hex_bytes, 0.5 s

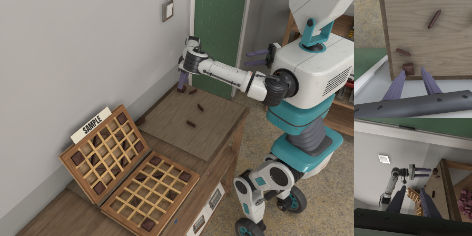R 368 875 1387, -97 0 -24, 0 100 0, 45. L 28 996 1341, -18 98 8, -41 0 -91, 50. Base. Camera 1070, 0 68 73, 100 0 0

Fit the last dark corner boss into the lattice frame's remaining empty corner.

800800800800800800A697E975B86C7F77E38289CD800800800
